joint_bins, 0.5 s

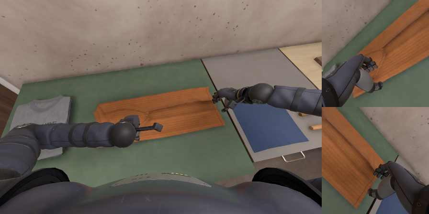R joints 82 71 -116 113 51 -32 37, 457 -297 912, -8 -3 -100, 90 43 -9, 45, tips 15 17 125, 21 77 125, 4 77 125, -13 77 122, -27 79 109. L joints 37 38 -83 139 13 -106 96, 314 105 923, -13 -2 -99, -98 -17 14, 46, tips 15 -16 125, 21 -77 126, 4 -77 125, -13 -78 121, -28 -79 109. Torso joints 798. Base. Head 0 60. Camera 117 0 1493, 50 0 -87, 0 -100 0

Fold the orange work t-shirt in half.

129 117 130 124 132 126 126 119 128 128 128 128 128 128 128 128 128 128 128 128 128 128 128 132 126 125 126 130 130 127 121 128 128 128 128 128 128 128 128 128 128 128 128 128 128 128 128 128 128 118 128 128
